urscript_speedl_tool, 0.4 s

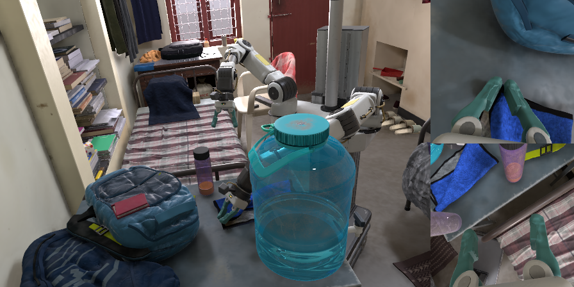R -18 512 1163, -12 85 -51, -97 0 24, 72. L -49 687 822, -63 73 -25, -38 0 93, 2. Camera 717, -5 45 89, 99 11 0

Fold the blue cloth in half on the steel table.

speedl(in_tool([0.000, 0.000, 0.000, 0.00, 0.00, 0.00]), a=5) # right
rq_move(0) # right
speedl(in_tool([-0.001, 0.000, 0.001, 0.00, 0.00, 0.00]), a=5) # left
rq_move(254) # left
